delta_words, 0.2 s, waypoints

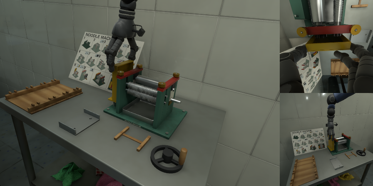R -61 195 714, -7 100 5, -60 0 -80, 94, tips 0 -63 176, 15 72 177, -15 35 177. Camera 1193, 4 42 91, 100 -8 0

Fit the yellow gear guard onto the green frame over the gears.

R right 3 up 1 near 2 tipaway 0 close 16t500523499i500461499m500500500
